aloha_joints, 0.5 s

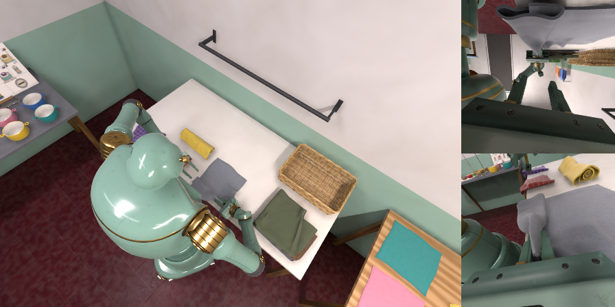R joints 14 40 -61 85 -67 47 -126, 275 -78 23, 0 92 -39, 100 1 1, 12. L joints 71 47 -139 101 27 47 158, 276 104 127, 1 -97 -23, 98 -4 21, 43. Torso joints 427. Base. Camera -58 -362 1288, 42 29 -86, 64 -76 6
[1.246, 0.820, -2.421, 1.769, 0.471, 0.824, 2.756, 0.39, 0.250, 0.701, -1.068, 1.476, -1.168, 0.817, -2.197, 0.11, 0.427, 0.000, 0.000, 0.000]

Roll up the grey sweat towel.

[1.180, 0.850, -2.318, 1.785, 0.401, 0.776, 2.505, 0.46, 0.250, 0.701, -1.068, 1.476, -1.167, 0.817, -2.197, 0.05, 0.427, 0.000, 0.000, 0.000]
